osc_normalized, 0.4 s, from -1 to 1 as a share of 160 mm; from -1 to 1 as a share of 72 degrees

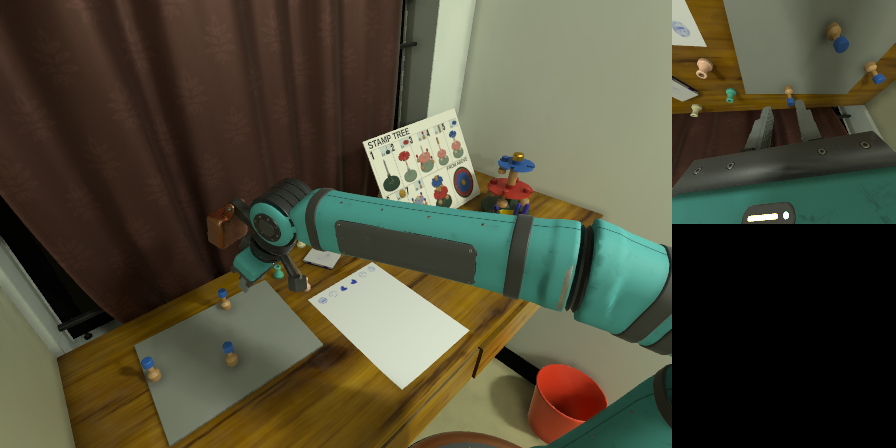R 578 63 143, 51 3 -86, -8 100 -1, 32. Camera 119 359 617, 52 -64 -56, -79 -61 -4

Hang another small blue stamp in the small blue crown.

[0.172, 0.559, -0.071, 0.001, -0.010, 0.013, 0.42]
